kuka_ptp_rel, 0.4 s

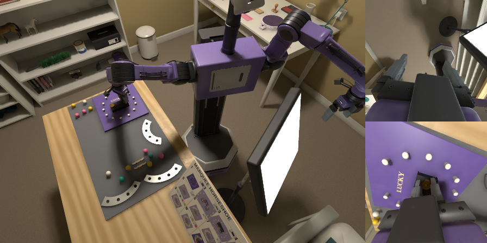R joints 144 51 -102 116 86 -56 74, -80 -587 62, 0 0 -100, 69 73 0, 25. L joints 160 -16 -37 105 50 -82 -19, 439 391 306, 0 0 -100, 0 -100 0, 94. Torso joints 738. Base. Camera 834 -356 1060, -56 8 -83, 19 98 -3

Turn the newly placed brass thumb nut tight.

R: PTP_REL {A1 -0.10, A2 0.03, A3 0.08, A4 -0.06, A5 0.02, A6 -0.06, A7 11.34}
R: GRIP(12.9)
